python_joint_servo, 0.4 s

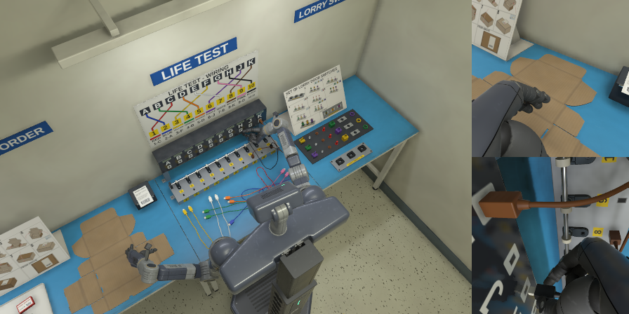R joints 29 60 -18 37 63 -78 113, 721 -281 173, 67 74 -6, -9 0 -100, 4, tips 15 34 125, 15 61 126, 7 45 63, -10 43 57, -22 41 51. L joints 49 24 19 103 35 -94 8, 408 500 180, 49 -42 -77, -65 -76 0, 96, tips 15 12 123, 21 -106 124, 4 -106 125, -13 -107 122, -28 -104 102. Torso joints 599. Base. Camera -353 357 1855, 48 -25 -84, -53 -85 -5
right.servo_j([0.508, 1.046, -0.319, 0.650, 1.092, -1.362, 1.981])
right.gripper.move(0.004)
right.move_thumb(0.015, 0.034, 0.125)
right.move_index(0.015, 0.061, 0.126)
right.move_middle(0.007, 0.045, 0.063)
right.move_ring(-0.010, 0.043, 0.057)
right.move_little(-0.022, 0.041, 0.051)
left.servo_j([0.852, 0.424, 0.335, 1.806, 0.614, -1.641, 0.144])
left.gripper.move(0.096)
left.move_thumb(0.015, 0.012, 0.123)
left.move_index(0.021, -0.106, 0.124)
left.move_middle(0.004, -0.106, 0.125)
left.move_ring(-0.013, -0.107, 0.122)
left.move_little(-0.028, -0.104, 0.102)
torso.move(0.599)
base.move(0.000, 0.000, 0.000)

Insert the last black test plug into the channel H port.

right.servo_j([0.488, 1.090, -0.320, 0.581, 1.088, -1.353, 1.972])
right.gripper.move(0.000)
right.move_thumb(0.016, 0.043, 0.122)
right.move_index(0.016, 0.052, 0.124)
right.move_little(-0.022, 0.041, 0.052)
